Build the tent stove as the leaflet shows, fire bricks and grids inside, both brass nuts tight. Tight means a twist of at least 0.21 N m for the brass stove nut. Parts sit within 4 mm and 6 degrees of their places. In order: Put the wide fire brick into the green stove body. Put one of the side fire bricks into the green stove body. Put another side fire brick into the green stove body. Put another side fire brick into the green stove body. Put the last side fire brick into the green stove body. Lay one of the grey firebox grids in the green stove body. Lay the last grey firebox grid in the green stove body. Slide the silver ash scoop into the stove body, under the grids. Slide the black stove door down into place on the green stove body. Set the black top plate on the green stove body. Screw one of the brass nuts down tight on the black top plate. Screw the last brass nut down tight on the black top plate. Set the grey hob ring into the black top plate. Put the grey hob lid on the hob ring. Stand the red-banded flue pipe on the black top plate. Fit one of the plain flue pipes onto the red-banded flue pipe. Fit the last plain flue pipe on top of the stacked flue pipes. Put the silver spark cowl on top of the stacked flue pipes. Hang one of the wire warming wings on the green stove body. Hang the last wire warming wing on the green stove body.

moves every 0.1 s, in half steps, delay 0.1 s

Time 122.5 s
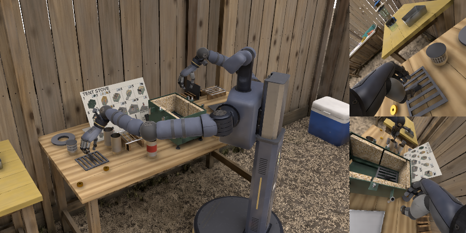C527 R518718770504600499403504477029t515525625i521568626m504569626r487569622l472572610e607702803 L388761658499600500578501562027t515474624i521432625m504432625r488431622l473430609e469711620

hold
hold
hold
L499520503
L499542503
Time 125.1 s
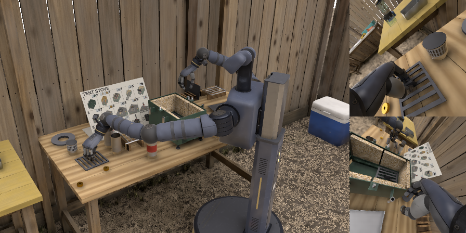C527 R518718770504600499403504477029t515525625i521568626m504569626r487569622l472572610e607702803 L388771658500600500577500564003t515462624i521444625m504443625r488449622l473447610e470716622

L499480498t504466482i498520491m500512495r500501500l500501500
L500458500500502500500
L508426503500506500500m501512494
L519402507500512500500m501513493e494460469
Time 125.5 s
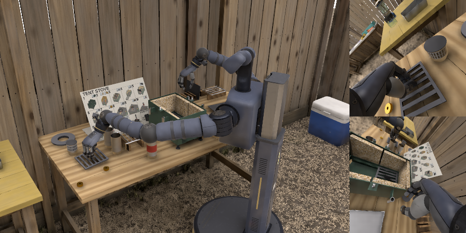C527 R517718770504600499403504477029t515525625i521568626m504569626r487569622l472572610e607702803 L388766658501600500578499563002t516460624i523444625m503443626r488449622l472448610e470715621

L525390510500518500500e497450461
L530392512500522500500
L539406517500528500500
L548422522500534500500
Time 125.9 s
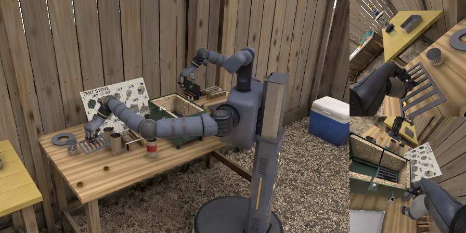C527 R517718770504600499403504477029t515525625i521568626m504569626r487569622l472572610e607702803 L394744660500600500586500551002t516460624i523444626m503443626r488449622l472448610e469705614

L551444523500538500500
L553462523500538500500
L553472523500538500500
L553474523502538499500e507492463
